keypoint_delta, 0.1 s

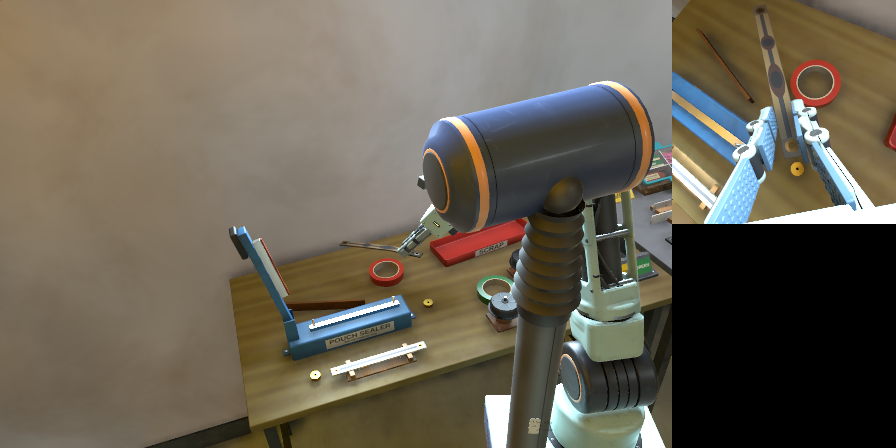R 73 793 1017, -54 79 30, 49 0 87, 20. Base. Camera 965, -8 57 82, 99 13 0

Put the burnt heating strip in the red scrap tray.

R551502544491496474472496471 B500500500
